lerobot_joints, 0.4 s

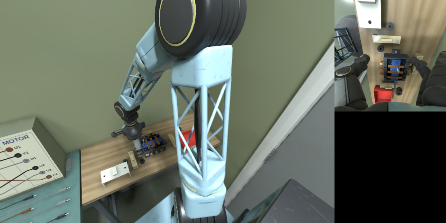R joints 30 14 35 134 -14 35 26, 500 8 976, 1 0 -100, 98 -20 1, 113, tips 0 -69 176, 30 124 158, 0 68 178, -30 125 157. Torso joints 489. Camera 8 154 1648, 61 -44 -66, -59 -81 0
{"j1.pos": 30.5, "j2.pos": 13.9, "j3.pos": 34.6, "j4.pos": 134.0, "j5.pos": -13.9, "j6.pos": 34.9, "j7.pos": 26.1, "grip.pos": 74, "thumb_x.pos": 0.0, "thumb_y.pos": -68.9, "thumb_z.pos": 176.3, "index_x.pos": 30.3, "index_y.pos": 124.1, "index_z.pos": 157.6, "middle_x.pos": 0.0, "middle_y.pos": 67.7, "middle_z.pos": 178.4, "ring_x.pos": -30.3, "ring_y.pos": 125.0, "ring_z.pos": 156.6, "t1.pos": 489.0}

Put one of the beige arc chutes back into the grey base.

{"j1.pos": 26.2, "j2.pos": 17.0, "j3.pos": 35.0, "j4.pos": 135.4, "j5.pos": -18.6, "j6.pos": 31.5, "j7.pos": 34.9, "grip.pos": 78, "thumb_x.pos": 0.0, "thumb_y.pos": -72.4, "thumb_z.pos": 176.2, "index_x.pos": 30.3, "index_y.pos": 124.8, "index_z.pos": 157.2, "middle_x.pos": 0.0, "middle_y.pos": 69.9, "middle_z.pos": 178.3, "ring_x.pos": -30.3, "ring_y.pos": 125.2, "ring_z.pos": 157.0, "t1.pos": 488.2}
